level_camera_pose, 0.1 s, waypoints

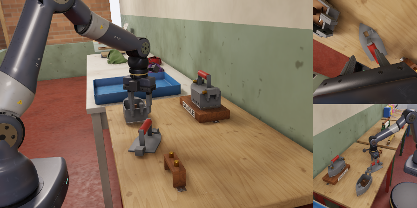R -80 350 956, -4 100 -2, 89 3 -45, 60. Base. Camera 471, -2 33 94, 100 6 0
R480587489496600498589503455060 B500500500

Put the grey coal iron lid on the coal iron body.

R482588480499600499595501470060
